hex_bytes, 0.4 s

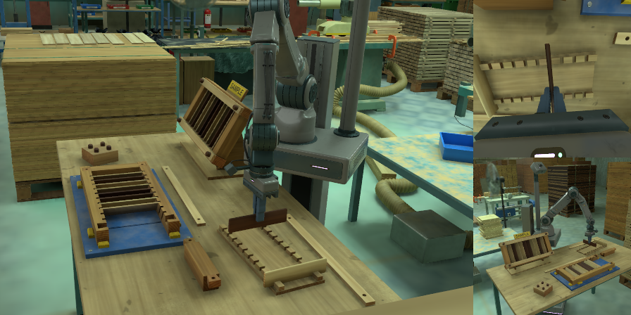R 87 658 1317, 0 100 0, -45 0 89, 6. Base. Camera 754, 1 35 94, 100 -4 0

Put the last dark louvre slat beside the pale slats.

B219FB6EF64582A83EFFF800800800
